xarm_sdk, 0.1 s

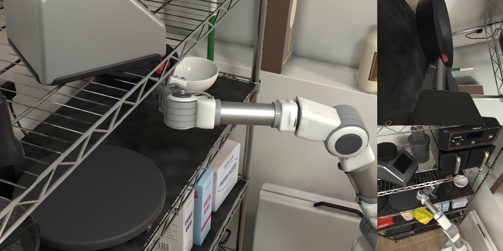R 594 50 150, 52 -81 -27, -14 -39 91, 21. Camera 93 1087 801, 32 -76 -56, -92 -40 2
arm.set_servo_cartesian([594.1, 50.1, 149.8, 106.5, -18.7, 27.6])
arm.set_gripper_position(220)

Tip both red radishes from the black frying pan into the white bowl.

arm.set_servo_cartesian([593.9, 50.3, 153.6, 104.2, -19.9, 28.5])
arm.set_gripper_position(7)
